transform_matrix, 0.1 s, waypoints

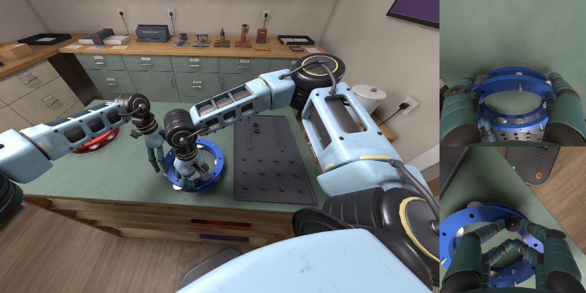R 379 -65 55, 0 0 -100, -27 96 0, 17, tips 18 -17 131, 19 17 130, -19 6 127, -19 -6 127. L 517 -13 48, -13 -17 -98, 79 -61 0, 112, tips 19 66 131, 19 -66 131, -19 -66 131, -19 66 132. Base. Head -26 49. Camera 120 -35 497, 59 -29 -76, -44 -90 0
right matrix: -0.963 -0.270 0.001 0.379 -0.270 0.963 -0.002 -0.065 -0.001 -0.002 -1.000 0.055; gripper: 0.017; thumb: 0.018 -0.017 0.131; index: 0.019 0.017 0.130; middle: -0.019 0.006 0.127; ring: -0.019 -0.006 0.127
left matrix: 0.596 0.793 -0.126 0.517 0.774 -0.609 -0.171 -0.013 -0.212 0.004 -0.977 0.048; gripper: 0.112; thumb: 0.019 0.066 0.131; index: 0.019 -0.066 0.131; middle: -0.019 -0.066 0.131; ring: -0.019 0.066 0.132
base: 0.000 0.000 0.000
head: -0.460 0.856

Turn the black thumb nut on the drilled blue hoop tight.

right matrix: -0.988 -0.157 0.000 0.381 -0.157 0.988 -0.004 -0.066 0.001 -0.003 -1.000 0.054; gripper: 0.003; thumb: 0.018 -0.005 0.126; index: 0.019 -0.002 0.122; middle: -0.019 -0.002 0.123; ring: -0.019 0.003 0.123
left matrix: 0.596 0.794 -0.119 0.518 0.779 -0.608 -0.157 -0.013 -0.197 0.001 -0.980 0.036; middle: -0.019 -0.056 0.135; ring: -0.019 0.060 0.134
head: -0.448 0.851
